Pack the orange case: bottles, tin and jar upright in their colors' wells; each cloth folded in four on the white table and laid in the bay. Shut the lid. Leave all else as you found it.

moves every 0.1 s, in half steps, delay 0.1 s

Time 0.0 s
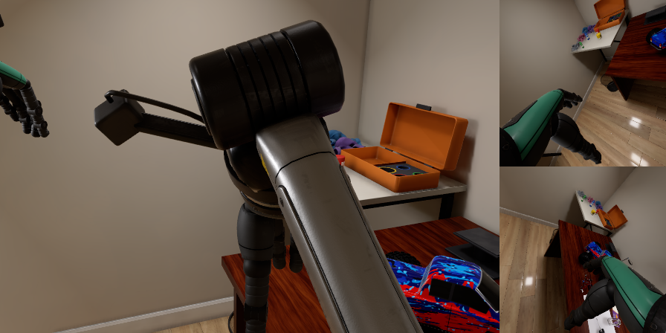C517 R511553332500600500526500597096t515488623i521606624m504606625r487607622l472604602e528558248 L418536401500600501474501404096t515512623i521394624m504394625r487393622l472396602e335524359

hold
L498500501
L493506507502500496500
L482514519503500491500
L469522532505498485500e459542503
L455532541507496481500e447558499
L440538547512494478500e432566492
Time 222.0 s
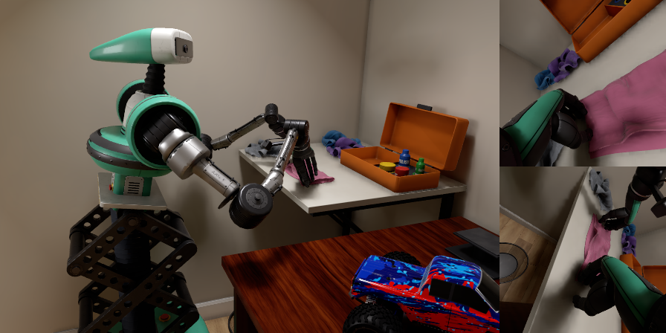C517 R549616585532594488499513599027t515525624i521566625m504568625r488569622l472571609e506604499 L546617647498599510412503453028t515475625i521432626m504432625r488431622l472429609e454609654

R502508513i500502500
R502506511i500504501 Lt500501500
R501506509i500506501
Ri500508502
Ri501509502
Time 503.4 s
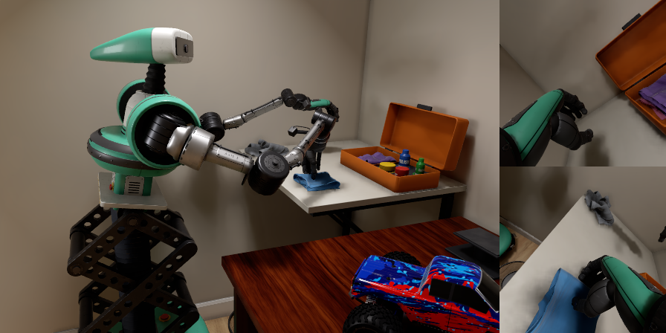C517 R556616604509599489474513596036t515522624i521572625m504573625r487573621l472575609e517589521 L587585680552583519422555471031t515476624i521431625m504430625r487431622l473428609e464589661

Rm500501500r500499500l500499500 L500498500
R500500500m500499500
R499504498
R499506498
R501506497r500501500
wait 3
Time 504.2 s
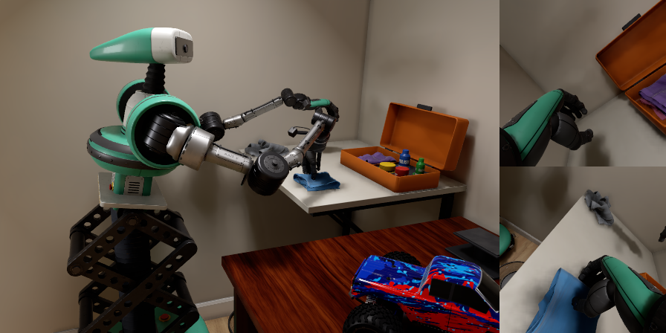C517 R556617604509599490474512596035t515522624i521572625m504572625r487573621l472574609e517589520 L587585680552583519422555471031t515476624i521431625m504430625r487431622l473428609e464588661

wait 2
Rt500505500i500495500m500496500r500495500l500494500
hold
R501508497t500505500m500496500r500495500l500495500
Rt500505500i500495500m500496500r500495500l500495500
R501506497t500505500m500496500r500495500l500495500
Rt500505500i500495500m500496500r500495500l500495500
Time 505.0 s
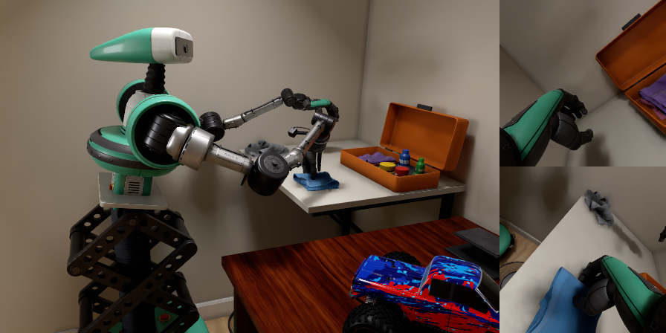C517 R556617604509599490474512596026t515526625i521567625m504567625r487567621l472568609e517589520 L587585680552583519422555471031t515476624i521431625m504430625r487431622l473428609e464588661

Rt500506500i500495500m500496500r500495500l500496500
Rt500506499i500495500m500496500r500495500l500496500
Rt500507499i500495500m500496500r500495500l500496500
Rt500503499i500495500m500496500r500495500l500496500
Ri500494500m500495501r500495500l500496500
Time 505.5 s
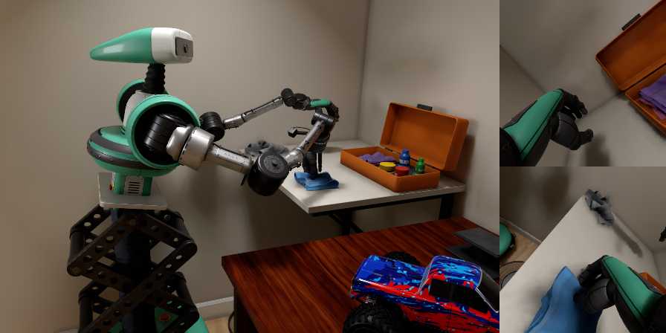C517 R556617604509599489474513596015t515530625i521560626m504561625r487558622l472560609e517589520 L587585680552583519422555471031t515476624i521431625m504430625r487431622l473428609e464588661

R500506500i500494499m500495500r500495500l500496500
Ri500493500m500495500r500495500l500495500
Ri500493500m500494500r500495500l501495500
Ri500493499m500495500r500495500l501495500
Ri500493498m500495500r500496500l500495500
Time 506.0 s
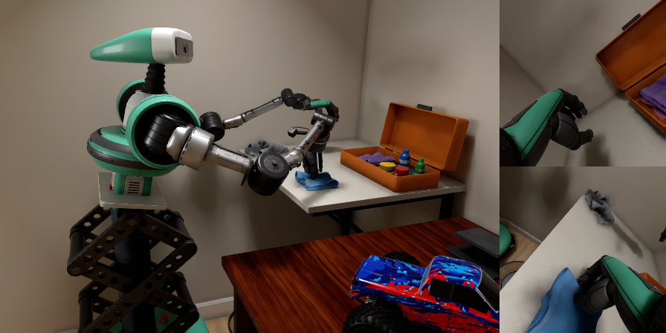C517 R556617604510599489474513596010t515529625i521553626m504555625r487551622l472554609e517589520 L587585680552583519422555471031t515476624i521431625m504430625r487431622l473428609e464588661

Rm500494500
Rt500505499i500497499m500499499l500498500
Rt501510498i499495498m500499498
R501506497t501515497i499493498m500498498
Rt501515497
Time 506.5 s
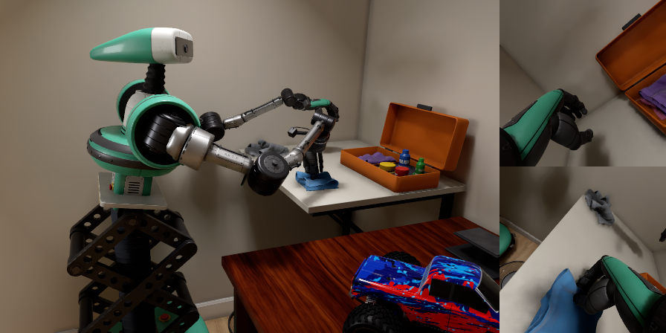C517 R556617604510599489474513596007t515528625i521549625m504551625r487547622l472549609e517589520 L587585681552583519422555471031t515476624i521431625m504430625r487431622l473428609e464588661

R502506499
Rt501514496i499493497
Ri499492497m500496498
hold
hold
hold
Rm501497499
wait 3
